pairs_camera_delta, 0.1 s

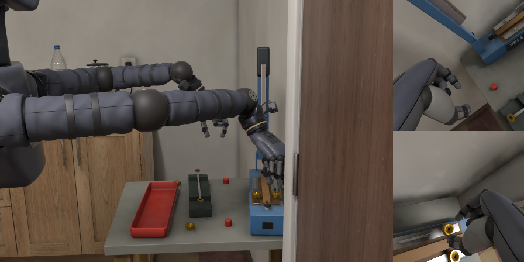R 205 130 1194, 0 96 27, 70 19 -69, 16, tips 15 25 124, 15 68 125, 7 43 74, -10 41 66, -21 39 60. L 59 8 1505, 3 97 24, -99 0 11, 19, tips 15 -23 125, 15 -70 126, 6 -43 74, -10 -41 66, -22 -39 59. Base. Camera 525, -2 -97 -24

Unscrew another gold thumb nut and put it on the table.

R: position x=+0 y=+3 z=+1 thumb thumb_x=+0 thumb_y=+0 thumb_z=+0 index index_x=+0 index_y=+0 index_z=+0 middle middle_x=+0 middle_y=+0 middle_z=+0 ring ring_x=+0 ring_y=+0 ring_z=+0 little little_x=+1 little_y=+0 little_z=-1 | L: position x=+0 y=+0 z=+0 rotation rx=+0.0 ry=+0.0 rz=+0.0 grip=+1 thumb thumb_x=+0 thumb_y=+0 thumb_z=+0 index index_x=+0 index_y=+0 index_z=+0 middle middle_x=+0 middle_y=+0 middle_z=+0 ring ring_x=+0 ring_y=+0 ring_z=-1 little little_x=+1 little_y=+0 little_z=+0
